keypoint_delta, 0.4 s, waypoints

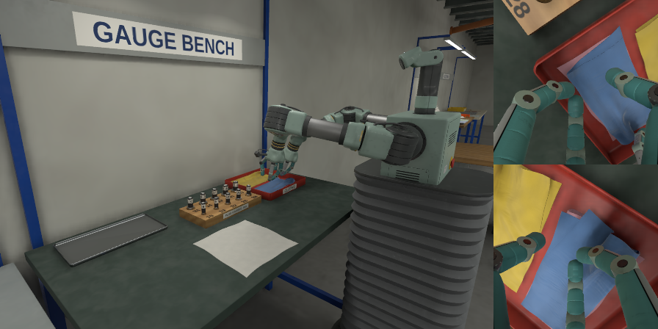R 189 449 1493, -29 92 26, 69 39 -62, 27, tips 0 -45 146, 8 5 146, -9 5 147. L 109 412 1294, -18 97 17, -73 -24 64, 27, tips 0 45 147, 9 -5 147, -9 -5 146. Base. Camera 1372, 0 26 97, 100 0 0

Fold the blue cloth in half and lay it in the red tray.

R530454490514512486524505478t500500500i501500500m500501500 L500500500503501497497499503t500500500i500500500m501500500 B500500500
